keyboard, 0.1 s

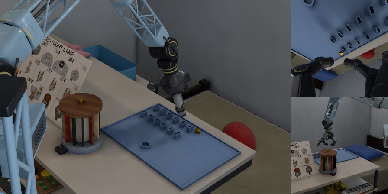R 192 931 1504, 33 94 1, 0 -1 100, 26, tips 0 -27 158, 30 124 157, 0 22 160, -30 124 157. Base. Camera 1053, 3 51 86, 100 -5 0

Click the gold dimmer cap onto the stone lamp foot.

> d14 f8 w3 e1 l1 x1 thumb 0 1 0 index 0 1 -2 middle 0 1 2
